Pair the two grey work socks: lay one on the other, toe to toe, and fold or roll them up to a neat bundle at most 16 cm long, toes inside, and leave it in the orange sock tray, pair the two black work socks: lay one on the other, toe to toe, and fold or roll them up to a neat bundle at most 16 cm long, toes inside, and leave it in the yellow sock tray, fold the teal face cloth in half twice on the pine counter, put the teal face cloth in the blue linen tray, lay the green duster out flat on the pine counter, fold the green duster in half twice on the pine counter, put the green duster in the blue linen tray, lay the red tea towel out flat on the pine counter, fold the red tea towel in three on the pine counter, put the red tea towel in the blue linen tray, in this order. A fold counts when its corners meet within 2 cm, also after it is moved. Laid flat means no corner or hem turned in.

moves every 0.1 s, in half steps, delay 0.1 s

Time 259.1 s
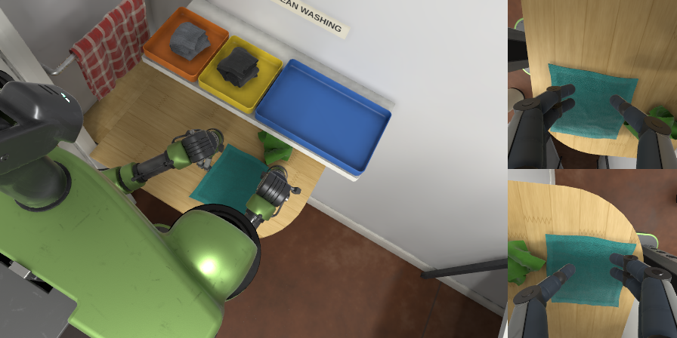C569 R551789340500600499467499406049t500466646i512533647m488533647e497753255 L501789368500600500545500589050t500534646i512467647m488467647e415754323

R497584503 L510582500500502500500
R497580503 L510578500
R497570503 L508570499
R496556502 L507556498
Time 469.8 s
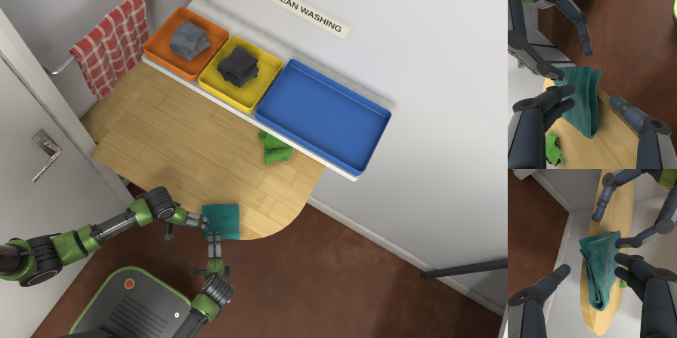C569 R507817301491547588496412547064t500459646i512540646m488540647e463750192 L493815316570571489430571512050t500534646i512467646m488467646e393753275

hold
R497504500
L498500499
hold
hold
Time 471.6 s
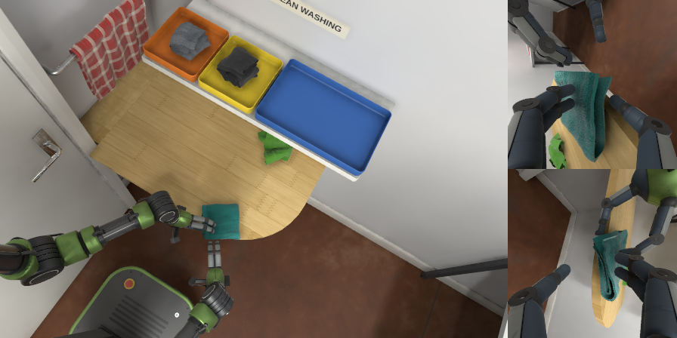C569 R507820293491547588496412547064t500459646i512540646m488540647e459749190 L500818314578562487439579510050t500534646i512467646m488467646e395753276

L509492495
L507486495
L504482495
L503478497
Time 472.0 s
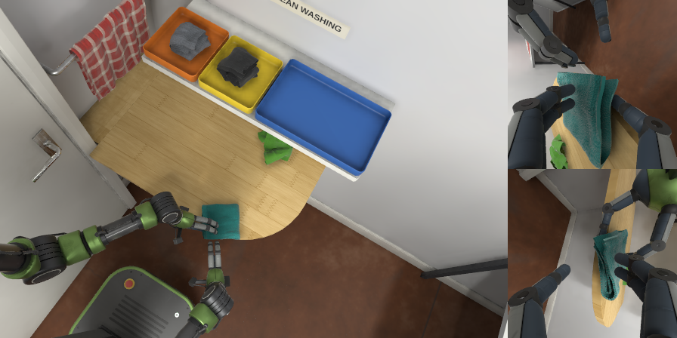C569 R507820293491547588496412547064t500459646i512540646m488540647e459749190 L502817313578562487439579510050t500534646i512467646m488467646e395753276

L500478497
L501478498500500503500
L503480497501500506500
L505480497501500508500
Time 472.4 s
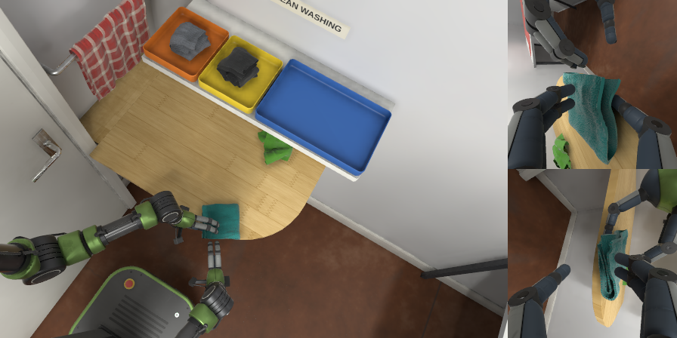C569 R507820293491547588496412547064t500459646i512540646m488540647e459749190 L502814313577562488439578510050t500534646i512467646m488467646e396753276

L508482496502500510500
L507486498501500508500
L505490497502500507500
hold
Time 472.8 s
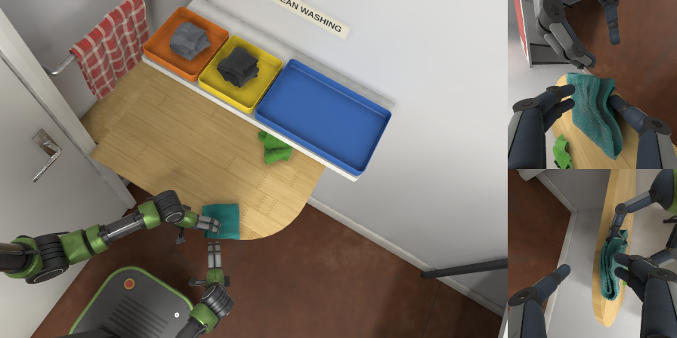C569 R507820293491547588496412547064t500459646i512540646m488540647e459749190 L503812312574566488435575511050t500534646i512467646m488467646e398752277

hold
hold
hold
L497498500
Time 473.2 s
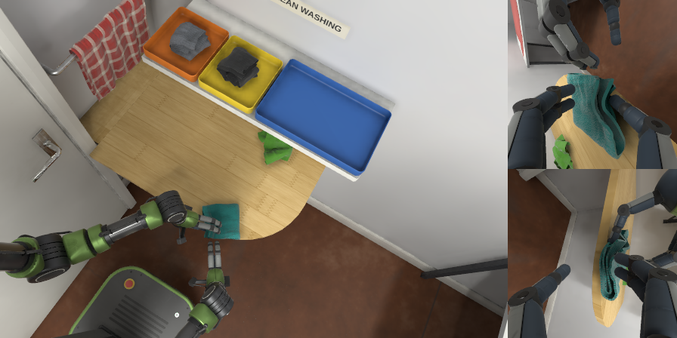C569 R507820293491547588496412547064t500459646i512540646m488540647e459749190 L504811312573567488434574511050t500534646i512467646m488467646e398752277

L494498501
L492496501
L490496500
L490496500
L492496501
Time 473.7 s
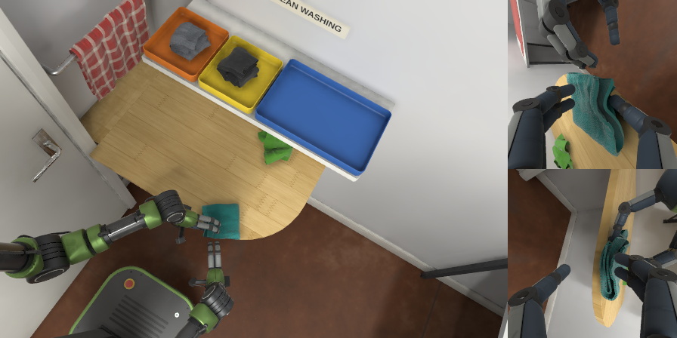C569 R507820293491547588496412547064t500459646i512540646m488540647e459749190 L503811312573567488434574511050t500534646i512467646m488467646e398752277

hold
hold
hold
L498496499
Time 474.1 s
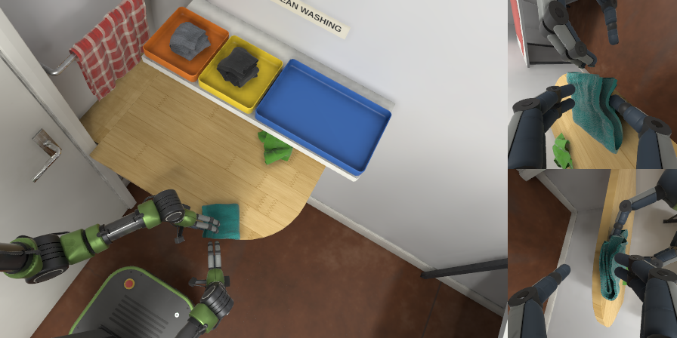C569 R507820293491547588496412547064t500459646i512540646m488540647e459749190 L502811313573567488434574511050t500534646i512467646m488467646e397753276

L501494498
L506490499
L510488500
L510490503
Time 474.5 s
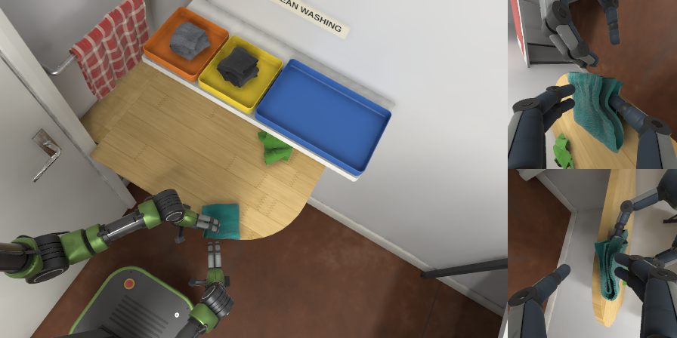C569 R507820293491547588496412547064t500459646i512540646m488540647e459749190 L503810313573567488434574511050t500534646i512467646m488467646e398752277

L509494508
L508496512
L506496515
L505496519
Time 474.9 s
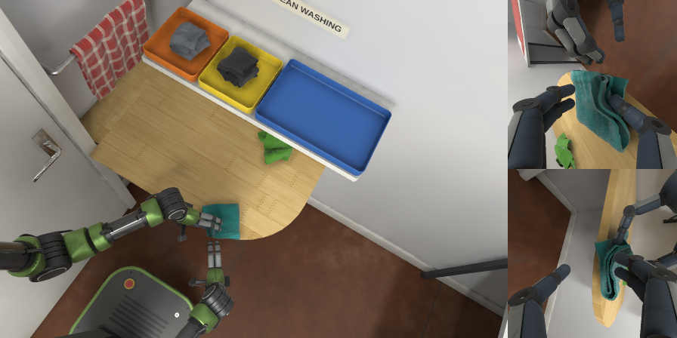C569 R507820293491547588496412547064t500459646i512540646m488540647e459749190 L505809315573567488434574511050t500534646i512467646m488467646e400752278

L504498521
L502498523
L501498521
L500498518
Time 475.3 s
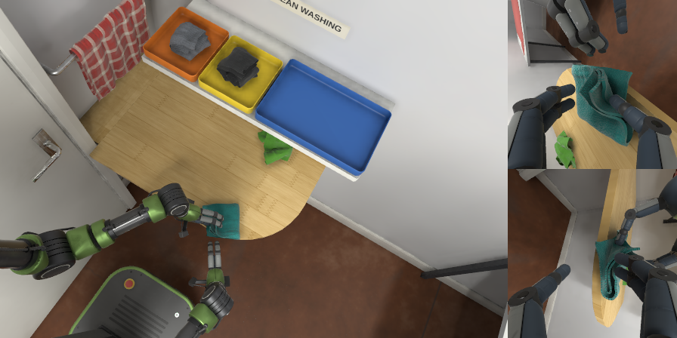C569 R507820293491547588496412547064t500459646i512540646m488540647e459749190 L505809318573567488434574511050t500534646i512467646m488467646e401752279

L499500514
hold
hold
L499498502
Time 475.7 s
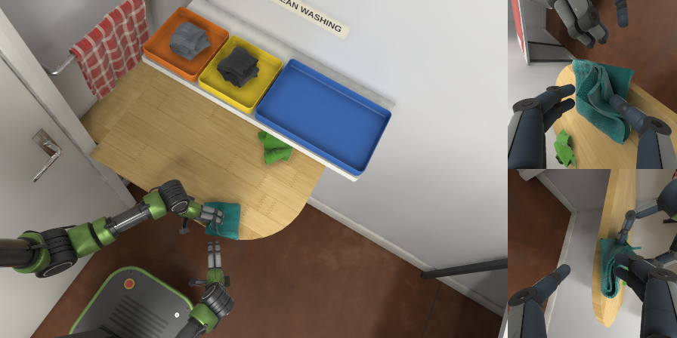C569 R507820293491547588496412547064t500459646i512540646m488540647e459749190 L505809320573567488434574511050t500534646i512467646m488467646e402751280

hold
hold
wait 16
L499498494
L499498492
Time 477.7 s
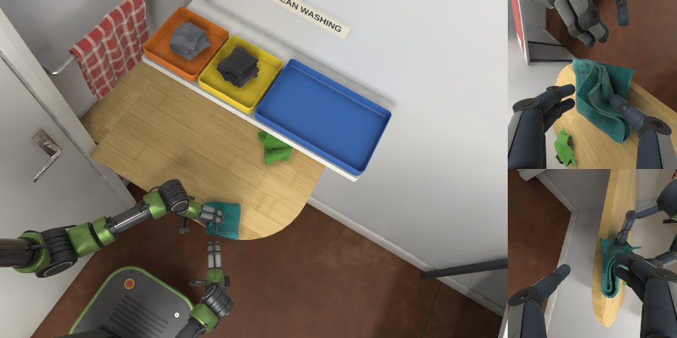C569 R507820293491547588496412547064t500459646i512540646m488540647e459749190 L505809320573567488434574511050t500534646i512467646m488467646e402751280

L499498486
L497500482
L496500479
L495500478
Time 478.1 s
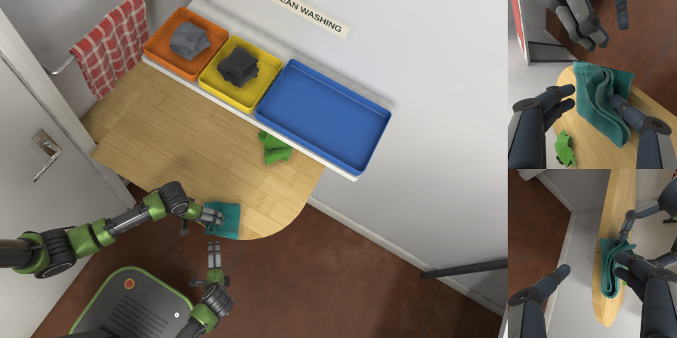C569 R507820293491547588496412547064t500459646i512540646m488540647e459749190 L505809318573567488434574511050t500534646i512467646m488467646e402751280

L493500477
L492500478
L491500480
L491502482
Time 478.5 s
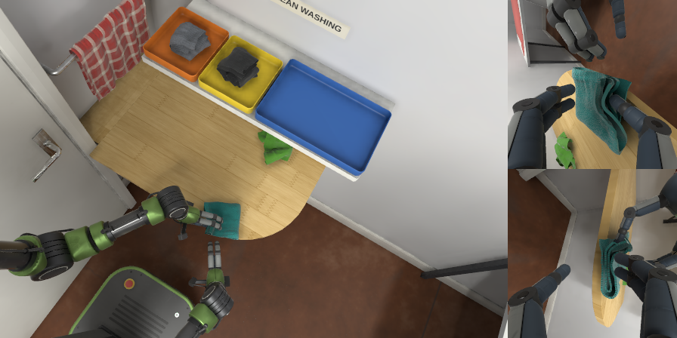C569 R507820293491547588496412547064t500459646i512540646m488540647e459749190 L504809314573567488434574511050t500534646i512467646m488467646e399752278

L489504486
L488506490
L489506494
L491506495
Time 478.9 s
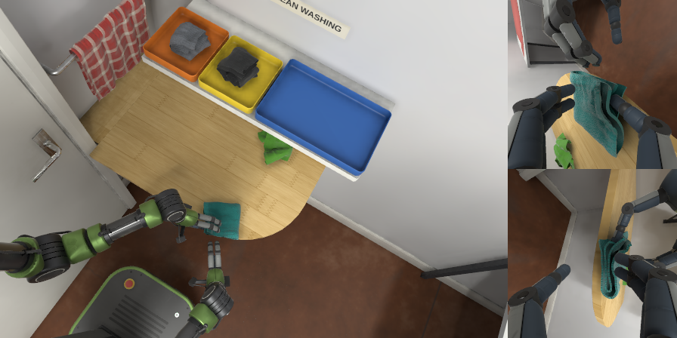C569 R507820293491547588496412547064t500459646i512540646m488540647e459749190 L503810313573567488434574511050t500534646i512467646m488467646e398752277

hold
hold
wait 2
L498500499t500502500i500498500m500498500
L498502499t500504500i500496500m500496500
